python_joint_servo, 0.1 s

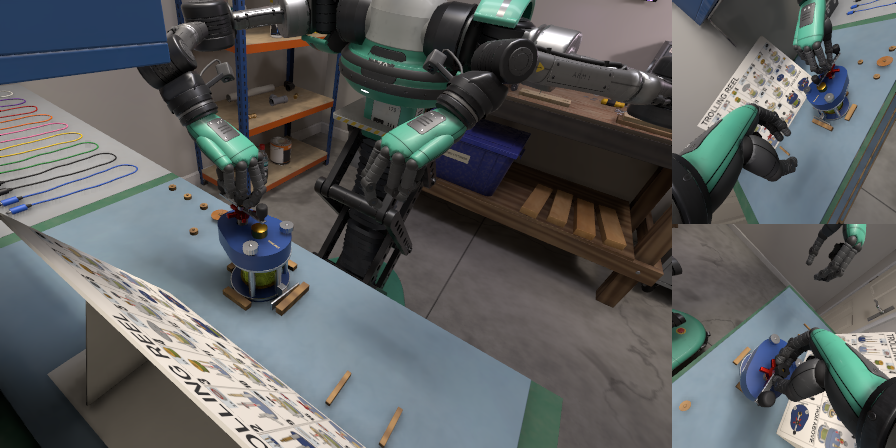R joints 83 30 -81 76 111 -69 -60, 515 -22 190, 0 2 -100, -16 99 2, 18, tips 15 30 124, 24 62 125, 6 64 125, -10 40 66, -21 39 59. L joints 91 80 -82 128 79 -57 21, 439 210 262, 2 -2 -100, -86 51 -3, 33, tips 15 -23 124, 23 -71 126, 6 -71 125, -10 -40 66, -21 -39 60. Torso joints 293. Base. Camera 857 358 525, -70 -38 -60, -56 82 12
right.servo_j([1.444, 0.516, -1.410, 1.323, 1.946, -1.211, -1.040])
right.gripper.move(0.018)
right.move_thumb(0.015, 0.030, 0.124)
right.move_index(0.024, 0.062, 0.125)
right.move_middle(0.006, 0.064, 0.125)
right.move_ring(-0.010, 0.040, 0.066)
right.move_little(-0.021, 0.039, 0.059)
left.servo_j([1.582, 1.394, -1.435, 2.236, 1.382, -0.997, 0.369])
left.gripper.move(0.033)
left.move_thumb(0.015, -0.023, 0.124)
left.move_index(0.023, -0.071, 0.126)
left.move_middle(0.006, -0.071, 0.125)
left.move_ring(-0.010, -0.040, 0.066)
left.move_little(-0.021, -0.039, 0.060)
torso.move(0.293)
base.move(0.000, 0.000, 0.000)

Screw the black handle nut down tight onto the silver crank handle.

right.servo_j([1.501, 0.657, -1.518, 1.585, 1.734, -0.915, -0.461])
right.gripper.move(0.000)
right.move_thumb(0.016, 0.042, 0.121)
right.move_index(0.023, 0.059, 0.124)
right.move_middle(0.006, 0.059, 0.123)
right.move_ring(-0.010, 0.040, 0.063)
right.move_little(-0.021, 0.039, 0.057)
left.servo_j([1.584, 1.393, -1.433, 2.234, 1.385, -0.999, 0.367])
left.gripper.move(0.034)
left.move_index(0.023, -0.072, 0.126)
left.move_little(-0.021, -0.039, 0.059)
torso.move(0.292)
